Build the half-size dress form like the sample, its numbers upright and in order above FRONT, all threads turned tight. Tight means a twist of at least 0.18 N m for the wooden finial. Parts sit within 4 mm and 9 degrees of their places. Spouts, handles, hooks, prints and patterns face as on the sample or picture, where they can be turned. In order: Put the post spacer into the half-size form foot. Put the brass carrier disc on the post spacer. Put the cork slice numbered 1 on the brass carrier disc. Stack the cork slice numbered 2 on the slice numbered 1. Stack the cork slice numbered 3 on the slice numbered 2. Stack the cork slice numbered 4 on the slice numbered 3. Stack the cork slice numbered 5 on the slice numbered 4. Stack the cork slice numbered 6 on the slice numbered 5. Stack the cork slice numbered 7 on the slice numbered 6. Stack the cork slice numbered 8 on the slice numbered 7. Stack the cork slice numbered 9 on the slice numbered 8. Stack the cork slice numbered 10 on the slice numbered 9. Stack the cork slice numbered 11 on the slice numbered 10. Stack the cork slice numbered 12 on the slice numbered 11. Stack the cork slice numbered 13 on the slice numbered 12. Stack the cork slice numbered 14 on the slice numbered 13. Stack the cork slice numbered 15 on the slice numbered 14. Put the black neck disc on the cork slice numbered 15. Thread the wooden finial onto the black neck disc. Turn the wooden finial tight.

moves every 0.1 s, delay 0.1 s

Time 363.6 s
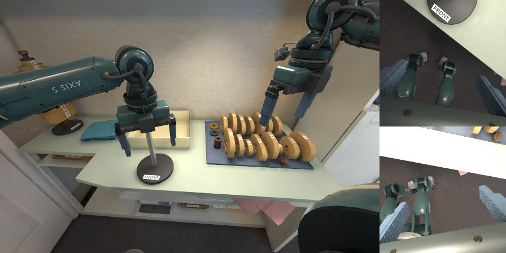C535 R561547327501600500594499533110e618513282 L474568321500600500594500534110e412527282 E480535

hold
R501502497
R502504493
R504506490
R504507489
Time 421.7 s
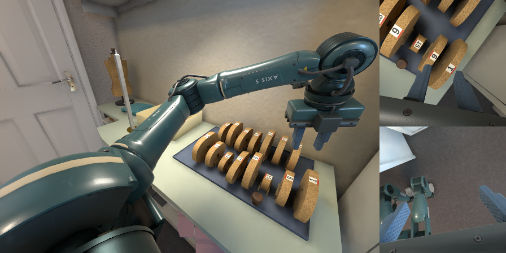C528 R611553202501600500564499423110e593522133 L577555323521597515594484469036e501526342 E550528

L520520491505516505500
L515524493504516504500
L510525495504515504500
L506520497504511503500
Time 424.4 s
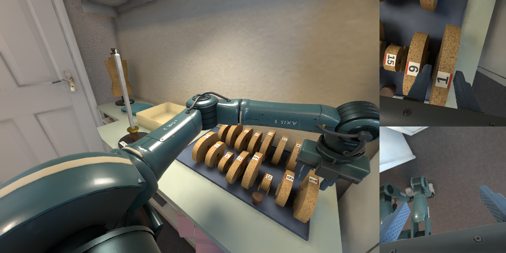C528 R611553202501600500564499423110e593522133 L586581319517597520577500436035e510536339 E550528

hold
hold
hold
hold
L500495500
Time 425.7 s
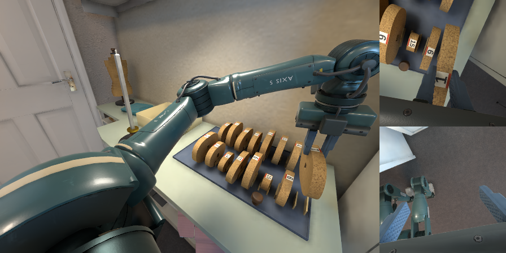C528 R611553202501600500564499423110e593522133 L579556321514599503586489450021e505527340 E550528

L479473507486487500500e477485507
L479473506485487500500
L479475507485488500500
L478476507486488500500
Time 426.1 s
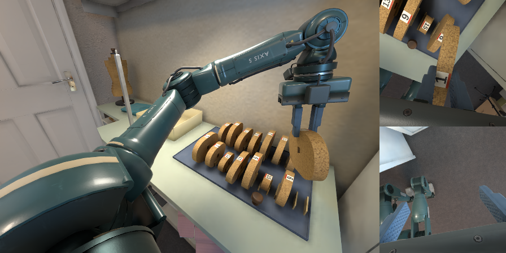C528 R611553202500600500564499423110e593522133 L568543324516597481594480473021e494523344 E550528

L477477507486487500500
L477478508486487500500
L476478508486487500500
L476479508486487500500
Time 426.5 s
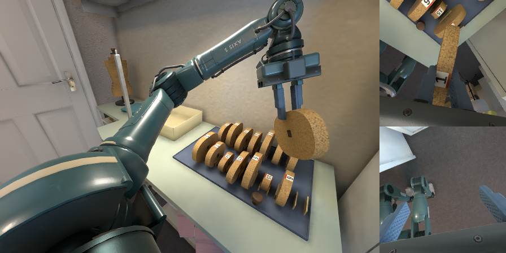C528 R611553202500600500564499423110e593522133 L558533328521591465597476497021e484524347 E550528

L476480508486488499500
L475481509485488499500
L475482509486487499500
L474482510486487499500
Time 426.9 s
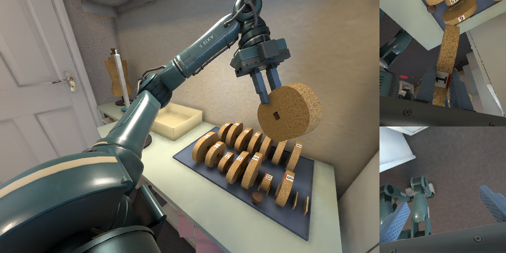C528 R611553202500600500564499423110e593522133 L547524331531581451595477522021e472526350 E550528

L474482510486487499500
L473483510486487499500
L472484510486488499500e467505498
L472484511486487498500
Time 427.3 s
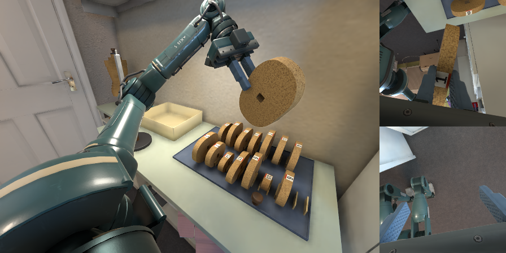C528 R611553202500600500564499423110e593522133 L535517336543569442588482544021e459529350 E550528

L471485512486487498500
L470485513486487498500
L470486513486487498500
L470487513486487498500
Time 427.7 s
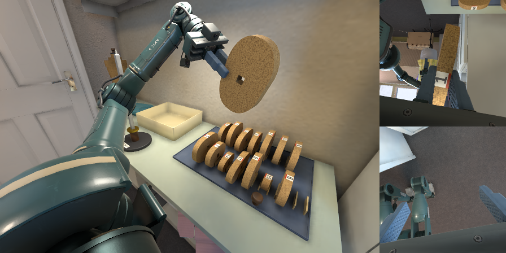C528 R611553202500600500564499423110e593522133 L522510341557555439576491564021e445533347 E550528

L469488514486488498500
L468489515486488498500
L468489515487487498500
L467490516487487498500
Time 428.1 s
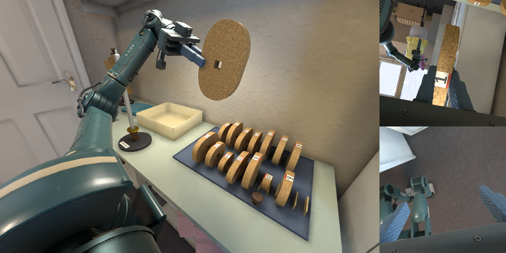C528 R611553202500600500564499423110e593522133 L508505348571540442562504578021e432537343 E550528

L467491516486488497500
L466492517486487497500
L466492517486487497500
L466492517486487497500
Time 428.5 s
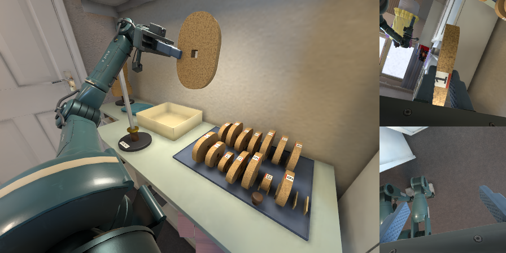C528 R611553202500600500564499423110e593522133 L495502354582527449548517586021e424540338 E550528

L466493518486487497500
L466494518486488497500
L466495518486488497500
L467496518486488497500
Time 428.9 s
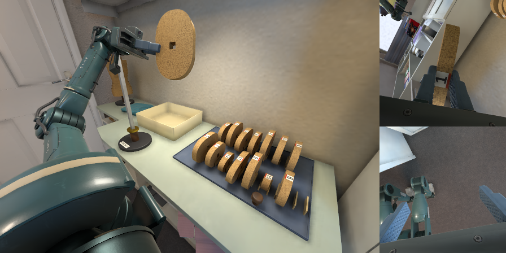C528 R611553202500600500564499423110e593522133 L480499362591513461532534588021e416543332 E550528

L467496519486488497500
L468496519486488497500
L469496518486487497500e493504491
L470496517486488497500e493505492
